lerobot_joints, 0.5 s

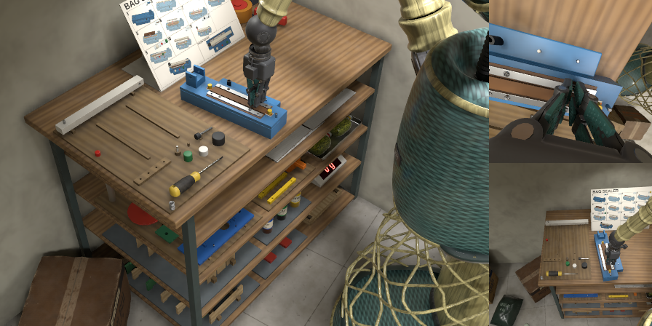R joints 156 20 -10 131 -27 -23 -45, 539 -362 82, 3 5 -100, -79 61 0, 7. Torso joints 578. Base. Camera 601 1131 1276, -1 -71 -70, -100 1 0
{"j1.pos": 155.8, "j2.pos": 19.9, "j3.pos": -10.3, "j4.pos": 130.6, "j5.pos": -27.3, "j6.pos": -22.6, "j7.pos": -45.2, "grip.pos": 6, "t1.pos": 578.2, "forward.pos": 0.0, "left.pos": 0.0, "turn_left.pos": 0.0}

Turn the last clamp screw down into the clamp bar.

{"j1.pos": 152.9, "j2.pos": 8.0, "j3.pos": -15.9, "j4.pos": 130.8, "j5.pos": 2.5, "j6.pos": -18.4, "j7.pos": -7.6, "grip.pos": 0, "t1.pos": 578.1, "forward.pos": 0.0, "left.pos": 0.1, "turn_left.pos": 0.0}
